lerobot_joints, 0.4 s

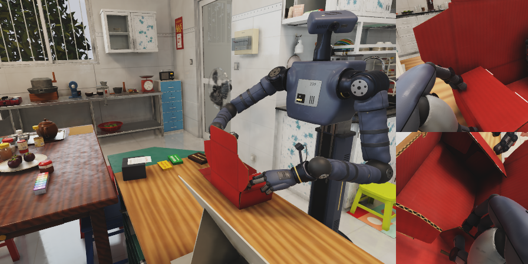R joints 45 38 -63 94 73 -52 -44, 516 -95 777, 17 -1 -99, 14 99 1, 0, tips 22 39 107, 19 52 109, 6 46 62, -10 43 56, -22 42 50. L joints -4 15 -1 113 53 -55 -2, 485 132 823, 14 -62 -77, -94 15 -29, 65, tips 13 -11 126, 23 -85 126, 9 -95 125, -9 -40 62, -21 -39 56. Torso joints 679. Base. Camera 1054 769 1299, -42 -86 -29, -89 45 -3
{"right_j1.pos": 44.5, "right_j2.pos": 38.5, "right_j3.pos": -63.2, "right_j4.pos": 94.2, "right_j5.pos": 72.7, "right_j6.pos": -52.4, "right_j7.pos": -43.6, "right_grip.pos": 0, "right_thumb_x.pos": 22.0, "right_thumb_y.pos": 38.6, "right_thumb_z.pos": 106.6, "right_index_x.pos": 18.8, "right_index_y.pos": 51.9, "right_index_z.pos": 109.4, "right_middle_x.pos": 6.4, "right_middle_y.pos": 45.8, "right_middle_z.pos": 61.5, "right_ring_x.pos": -10.0, "right_ring_y.pos": 43.4, "right_ring_z.pos": 55.6, "right_little_x.pos": -21.6, "right_little_y.pos": 42.0, "right_little_z.pos": 50.4, "left_j1.pos": -4.3, "left_j2.pos": 15.0, "left_j3.pos": -0.8, "left_j4.pos": 113.0, "left_j5.pos": 53.2, "left_j6.pos": -55.1, "left_j7.pos": -1.6, "left_grip.pos": 67, "left_thumb_x.pos": 13.5, "left_thumb_y.pos": -10.6, "left_thumb_z.pos": 126.0, "left_index_x.pos": 23.4, "left_index_y.pos": -85.0, "left_index_z.pos": 126.0, "left_middle_x.pos": 8.9, "left_middle_y.pos": -95.2, "left_middle_z.pos": 124.6, "left_ring_x.pos": -9.4, "left_ring_y.pos": -40.3, "left_ring_z.pos": 62.1, "left_little_x.pos": -20.8, "left_little_y.pos": -39.1, "left_little_z.pos": 56.0, "t1.pos": 678.6, "forward.pos": 0.0, "left.pos": 0.0, "turn_left.pos": 0.0}

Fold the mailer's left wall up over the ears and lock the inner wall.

{"right_j1.pos": 43.9, "right_j2.pos": 38.1, "right_j3.pos": -63.5, "right_j4.pos": 92.9, "right_j5.pos": 73.0, "right_j6.pos": -51.8, "right_j7.pos": -44.5, "right_grip.pos": 0, "right_thumb_x.pos": 22.7, "right_thumb_y.pos": 60.4, "right_thumb_z.pos": 90.5, "right_index_x.pos": 23.9, "right_index_y.pos": 32.9, "right_index_z.pos": 94.4, "right_middle_x.pos": 6.4, "right_middle_y.pos": 45.2, "right_middle_z.pos": 62.8, "right_ring_x.pos": -10.4, "right_ring_y.pos": 42.7, "right_ring_z.pos": 55.6, "right_little_x.pos": -21.4, "right_little_y.pos": 41.5, "right_little_z.pos": 51.1, "left_j1.pos": -5.1, "left_j2.pos": 14.6, "left_j3.pos": 0.1, "left_j4.pos": 112.1, "left_j5.pos": 55.2, "left_j6.pos": -54.2, "left_j7.pos": -1.4, "left_grip.pos": 68, "left_thumb_x.pos": 15.1, "left_thumb_y.pos": -7.5, "left_thumb_z.pos": 125.3, "left_index_x.pos": 23.4, "left_index_y.pos": -88.7, "left_index_z.pos": 125.6, "left_middle_x.pos": 6.6, "left_middle_y.pos": -89.4, "left_middle_z.pos": 125.2, "left_ring_x.pos": -9.9, "left_ring_y.pos": -40.2, "left_ring_z.pos": 59.4, "left_little_x.pos": -20.8, "left_little_y.pos": -39.6, "left_little_z.pos": 54.3, "t1.pos": 678.1, "forward.pos": 0.0, "left.pos": 0.0, "turn_left.pos": 0.0}
